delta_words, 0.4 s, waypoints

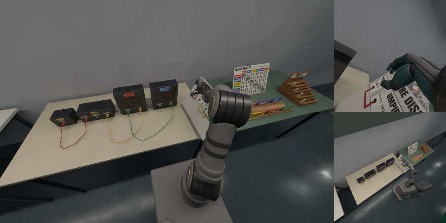R 203 476 646, -13 79 60, 16 -58 80, 30, tips 12 18 104, 17 60 105, 3 60 105. Base. Head -14 49. Camera 758, 0 76 66, 100 0 0

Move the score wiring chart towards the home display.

R right 39 up 15 near 11 tipnear 8 cw 20 tipleft 19 open 1t500499500i500500500m500500500 B500500500 E501500
